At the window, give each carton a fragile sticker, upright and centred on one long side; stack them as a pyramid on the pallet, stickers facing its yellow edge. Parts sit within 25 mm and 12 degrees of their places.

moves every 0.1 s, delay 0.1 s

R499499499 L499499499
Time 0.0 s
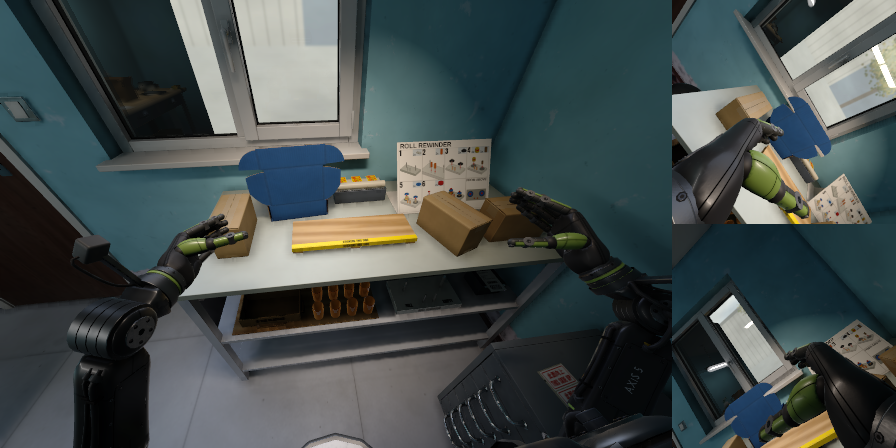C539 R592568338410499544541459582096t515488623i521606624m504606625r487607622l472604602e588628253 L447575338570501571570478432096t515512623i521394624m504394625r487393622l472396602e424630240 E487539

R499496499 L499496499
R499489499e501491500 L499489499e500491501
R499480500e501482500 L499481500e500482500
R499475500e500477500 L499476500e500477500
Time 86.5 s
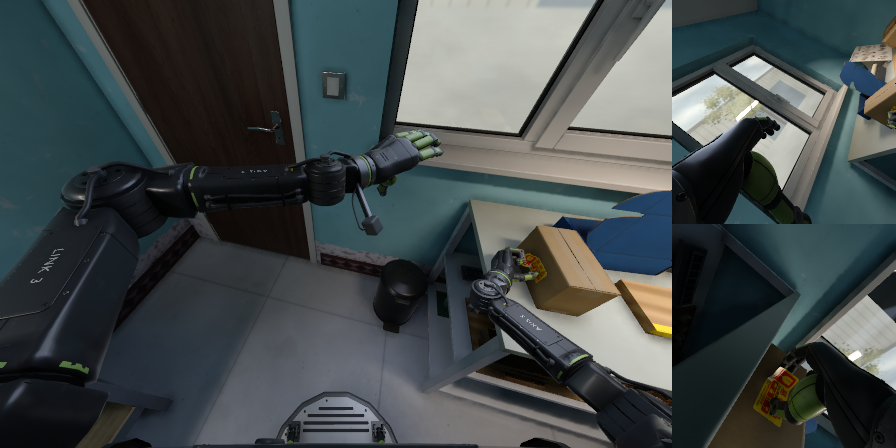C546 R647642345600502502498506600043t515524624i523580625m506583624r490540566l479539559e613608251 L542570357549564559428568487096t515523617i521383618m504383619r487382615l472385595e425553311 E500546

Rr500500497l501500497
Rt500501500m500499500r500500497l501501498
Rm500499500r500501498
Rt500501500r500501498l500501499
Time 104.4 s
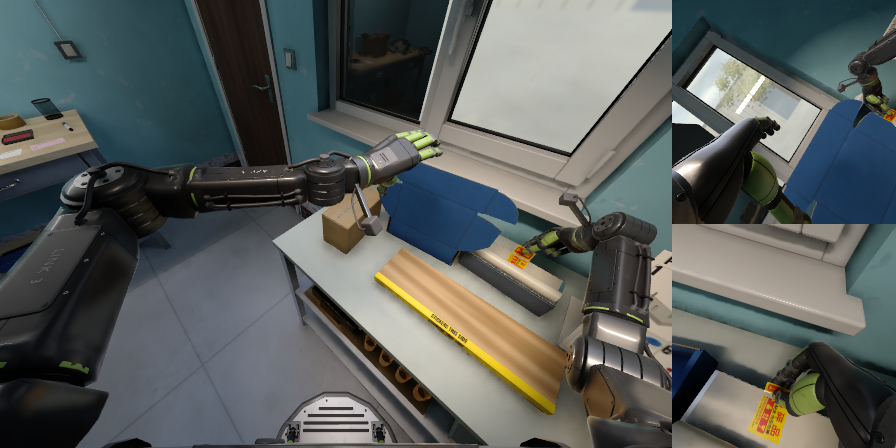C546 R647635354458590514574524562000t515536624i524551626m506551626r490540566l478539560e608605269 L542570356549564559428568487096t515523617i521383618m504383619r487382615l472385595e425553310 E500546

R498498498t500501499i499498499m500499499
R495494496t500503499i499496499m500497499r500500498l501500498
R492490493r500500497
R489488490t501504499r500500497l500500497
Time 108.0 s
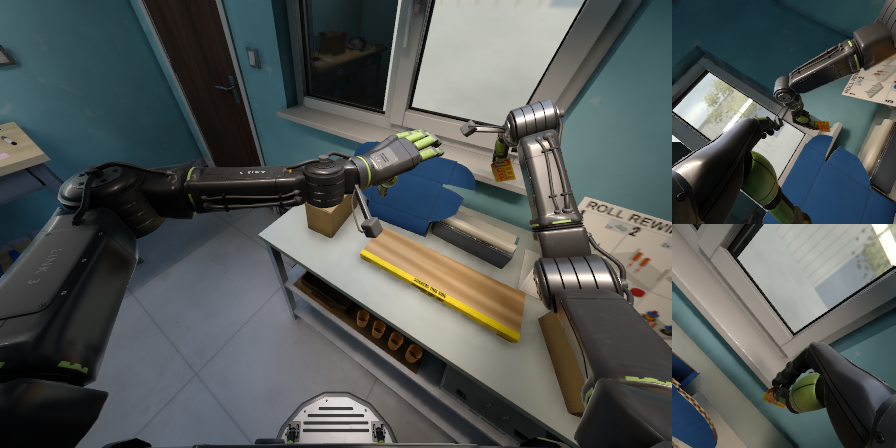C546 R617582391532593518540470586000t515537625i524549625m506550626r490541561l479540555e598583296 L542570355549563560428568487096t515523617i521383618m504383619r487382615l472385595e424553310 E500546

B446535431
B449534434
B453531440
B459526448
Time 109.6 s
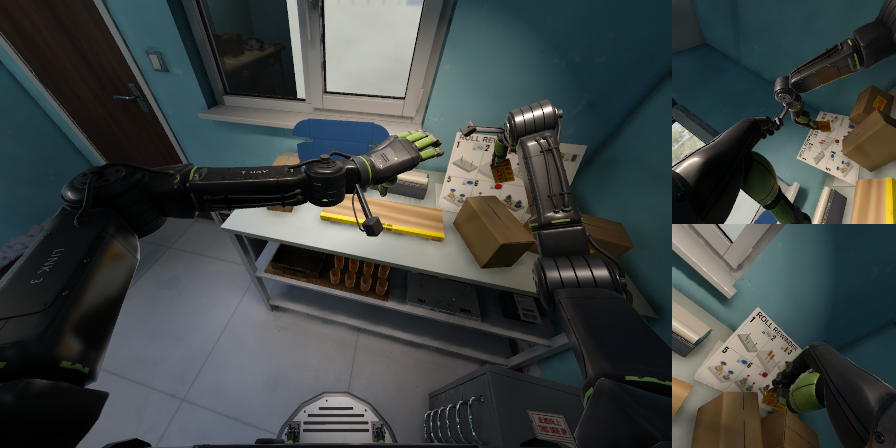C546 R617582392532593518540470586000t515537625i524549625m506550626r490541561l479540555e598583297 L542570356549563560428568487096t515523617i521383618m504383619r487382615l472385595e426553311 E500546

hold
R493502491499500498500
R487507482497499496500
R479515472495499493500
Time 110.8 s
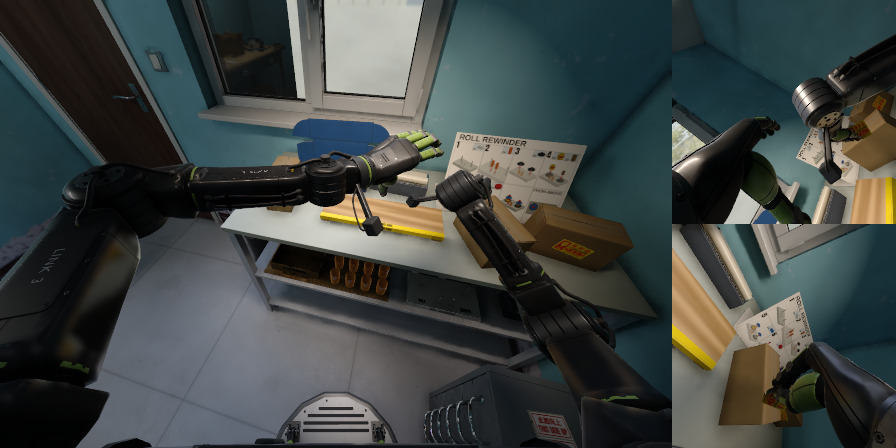C546 R594606363561580500530477593000t515537625i524549625m506550626r490541561l479540555e597602284 L543570356549564559428568487096t515523617i521383618m504383619r487382615l472385595e426553310 E500546

R482542497491503484500e480508506
R492542504490502484500
R500540508490501484500
R507540511489500484500
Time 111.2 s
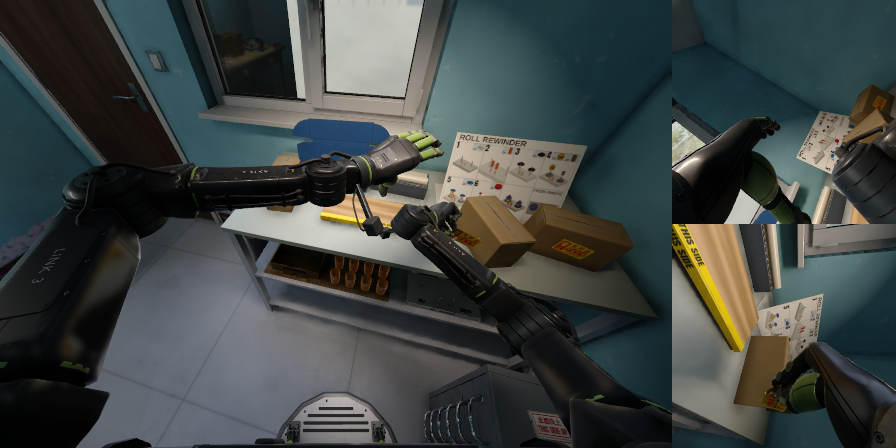C546 R587626361579559485529485595000t515537625i524549625m506550626r490541561l479540555e587607286 L543570356549564559428568487096t515523617i521383618m504383619r487382615l472385595e426553310 E500546

R511537513490500486500
R512529512492499489500
R509518508495499493500
R504508503497499497500
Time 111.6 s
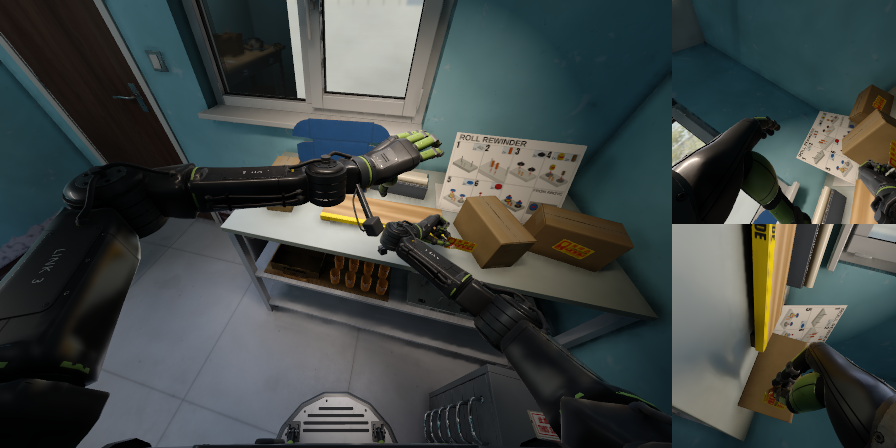C546 R592639366588541478527492596000t515537625i524549625m506550626r490541561l479540555e581608289 L543570356549564559428568487096t515523617i521383618m504383619r487382615l472385595e426553310 E500546

R501502500
hold
hold
R500499500498500500500
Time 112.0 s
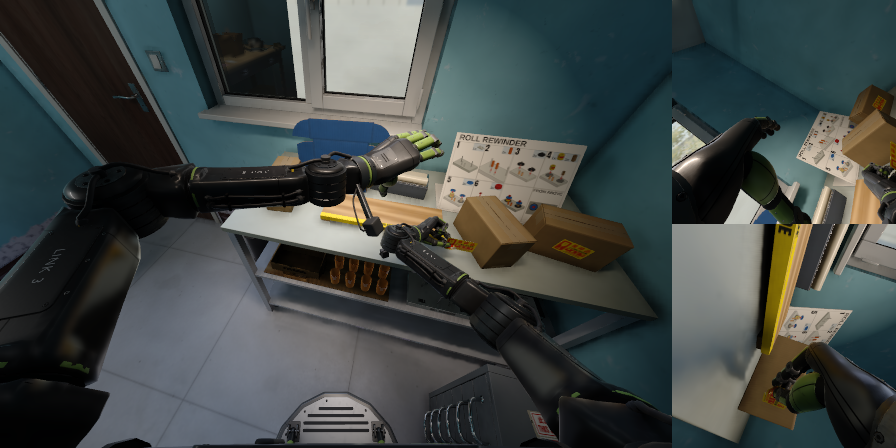C546 R593641367590538478526494596000t515537625i524549625m506550626r490541561l479540555e580608289 L543570356549564559428568487096t515523617i521383618m504383619r487382615l472385595e426553310 E500546

R502499503495501499500
R509500509495500499500
R517500515496499500500
R519500517497496500500
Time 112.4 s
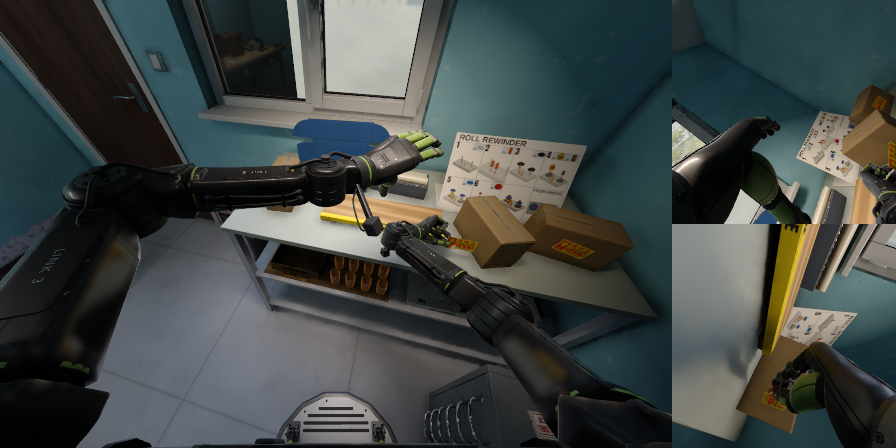C546 R595642369590536476526499596000t515537625i524549625m506550626r490541561l479540555e578606291 L543570356549564559428568487096t515523617i521383618m504383619r487382615l472385595e426553310 E500546

R516500516499493501500
R514500513500489501500
R514499510500486501500
R513500507500485501500
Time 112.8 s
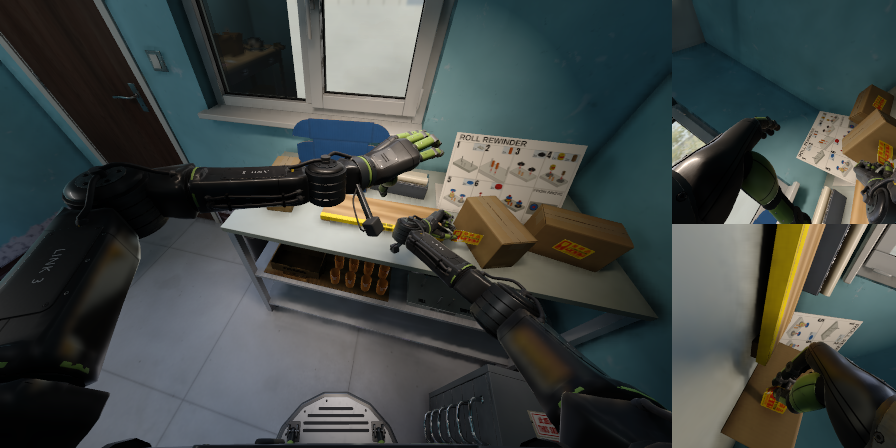C546 R602642376592536483517502598000t515538625i524549625m506550626r490541561l479540555e581604292 L543570356549564559428568487096t515523617i521383618m504383619r487382615l472385595e426553310 E500546

R513499504500484501500
R512499502500484502500
R511499500500486502500
R507499499501489501500e521494490
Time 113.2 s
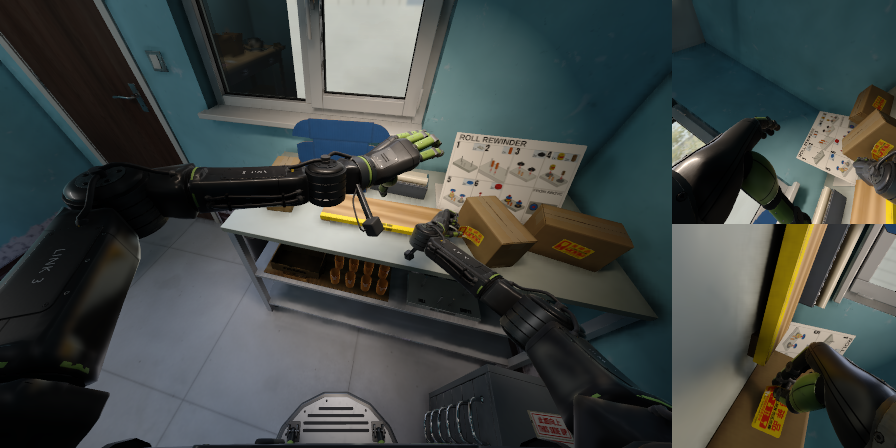C546 R609642380592538507491503600000t515538625i524549625m506550626r490541561l479540555e596603284 L543570356549564559428568487096t515523617i521383618m504383619r487382615l472385595e426553310 E500546

R504498498501493500500e514495493
R502498498500496500500
R500498499t501505498i500499500
hold
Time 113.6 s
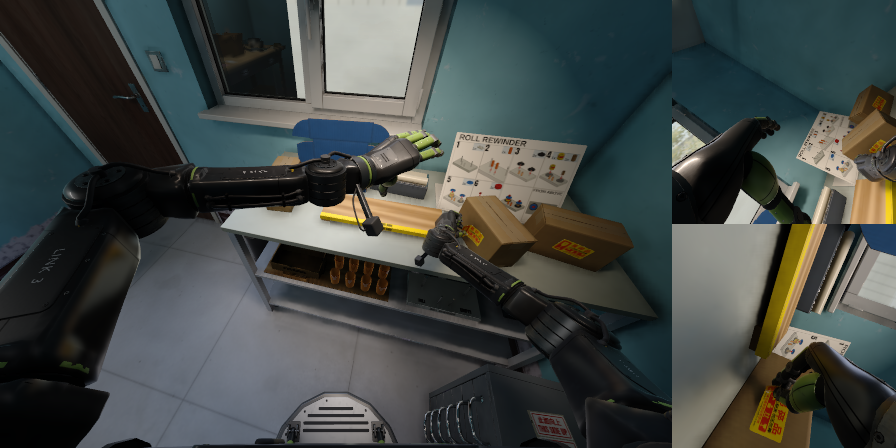C546 R610642380591539516482502598000t515538625i524549625m506550626r490541561l479540555e600602282 L543570356549564559428568487096t515523617i521383618m504383619r487382615l472385595e426553310 E500546

hold
hold
hold
R500498499
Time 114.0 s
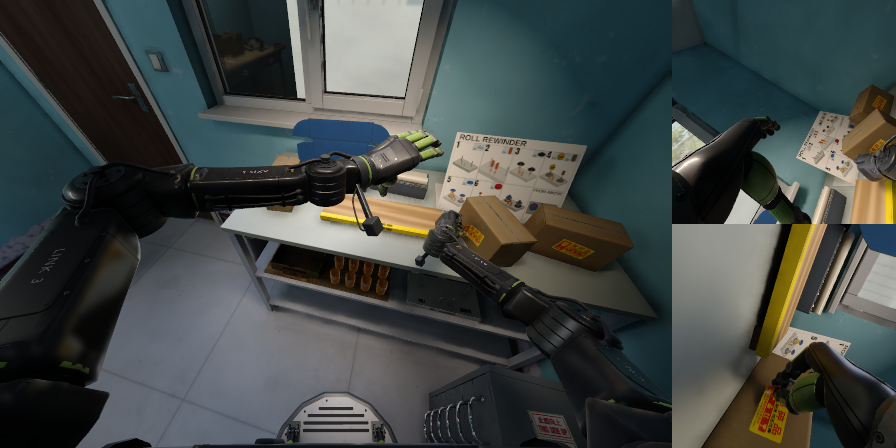C546 R610642380591539516482502598000t515538624i524549625m506550626r490541561l479540555e600602282 L543570356549564559428568487096t515523617i521383618m504383619r487382615l472385595e426553310 E500546

hold
hold
R504498493500495501500t500503499m500499499
R508498487500489501500t500501500i500501500m500499500
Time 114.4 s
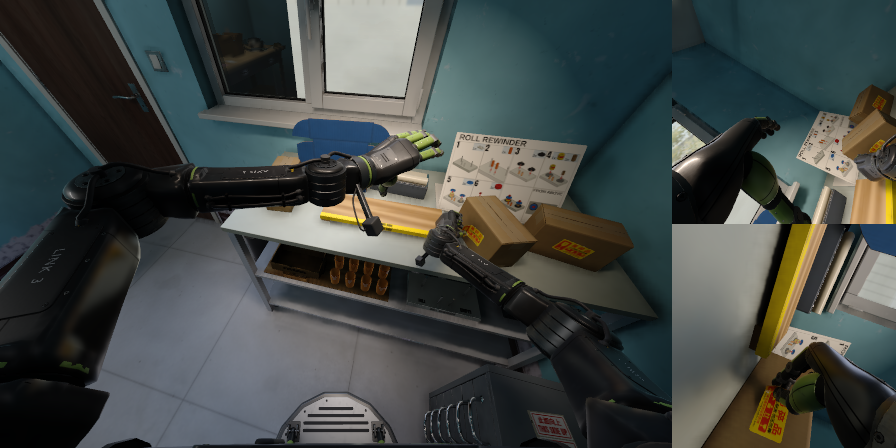C546 R611642380590539518479502598000t515537624i524549625m506550625r490541561l479540555e602602280 L543570356549564559428568487096t515523617i521383618m504383619r487382615l472385595e426553310 E500546

R510498486500486501500t500498500i500502501m500502500
R507499489500486501500t500496500i501508502m500504500
R507499491500486501500t500490499i501515500m500514499r500500501l500500501
R506499493500487501500t500479500i500523500m500525499r500500502l500500502
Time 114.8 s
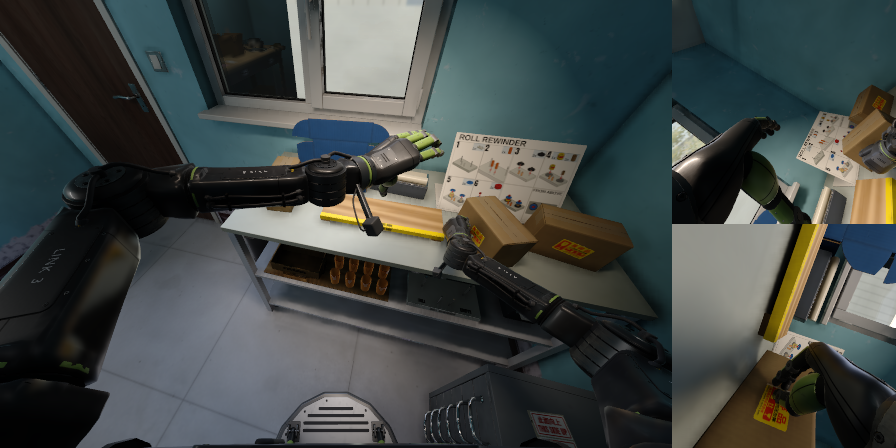C546 R614642377585540534462502592004t515534624i524553626m506554625r490541561l479540555e611599273 L543570356549564559428568487096t515523617i521383618m504383619r487382615l472385595e426553311 E500546

R504499497499492501500t500483500m499525498r500499503
R501499501t500487500i499515499m499519498r500499503l500500502
R500498502t500493500i499510499m500504501
R499498502i499507499m501498502r500500502
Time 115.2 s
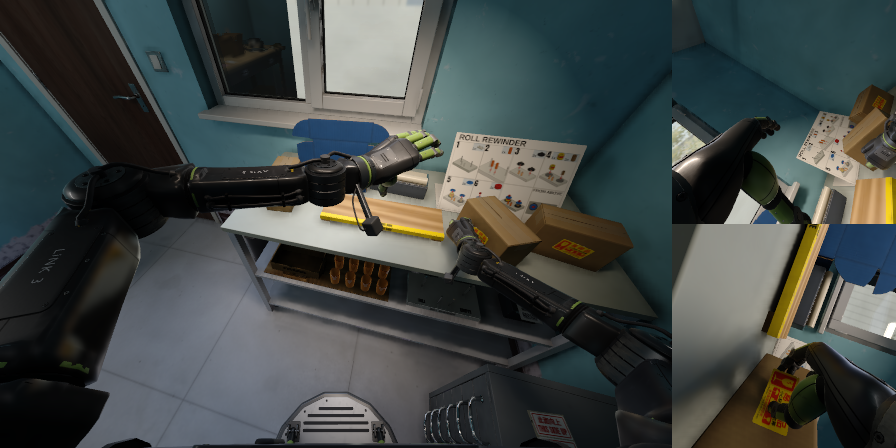C546 R616642377581541542453503588049t515516624i524577625m506581624r491540565l478540558e616596269 L542570356549564559428568487096t515523617i521383618m504383619r487382615l472385595e426553310 E500546

R500498502499500500500m501496501l500499501
R500499502t500501500i500503500m500497500
R500499502t500506500i501499500m500499500
R499499502t500506500i501498501r500500497l501500498
